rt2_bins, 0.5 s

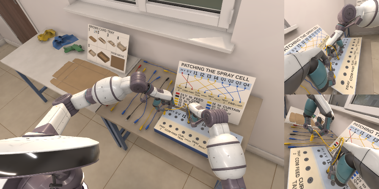R 727 -101 83, -6 20 -98, 71 70 10, 0, tips 25 47 134, 28 66 136, 9 55 79. L 676 29 151, -15 -12 -98, -71 71 2, 0, tips 25 -46 134, 28 -65 136, 9 -56 79. Base. Camera 165 -299 1084, 46 43 -78, 54 -83 -14

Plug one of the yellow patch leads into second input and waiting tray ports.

0 128 127 113 113 113 127 255 128 128 128 128 128 128 128 128 128 128 128 128 128 128 128 254 128 128 128 128 128 128 128 128 128 128 128 128
